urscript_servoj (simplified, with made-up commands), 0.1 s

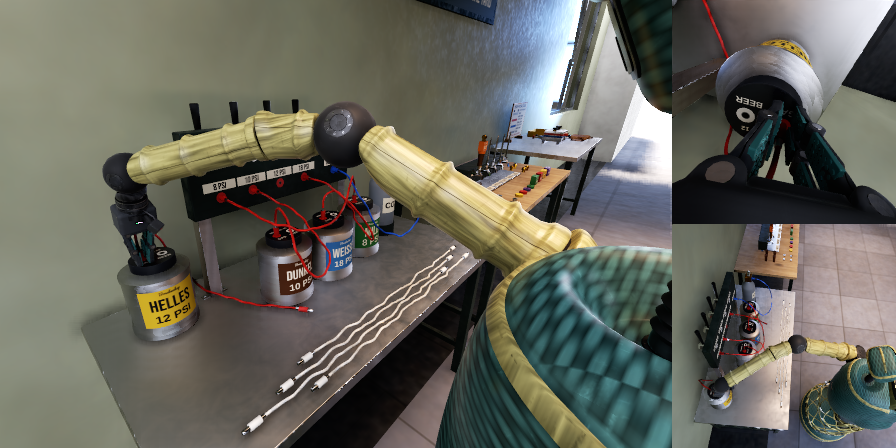R joints 120 -12 42 51 -43 -63 40, 957 206 241, 28 2 -96, -9 100 -1, 14. Torso joints 499. Base. Camera 81 315 638, 69 -61 -39, -66 -75 0
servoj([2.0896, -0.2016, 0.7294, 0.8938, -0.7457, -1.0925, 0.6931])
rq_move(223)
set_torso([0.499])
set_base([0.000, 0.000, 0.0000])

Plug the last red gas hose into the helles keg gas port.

servoj([2.0896, -0.2018, 0.7299, 0.8917, -0.7454, -1.0942, 0.6919])
rq_move(181)
set_base([0.000, 0.000, 0.0001])
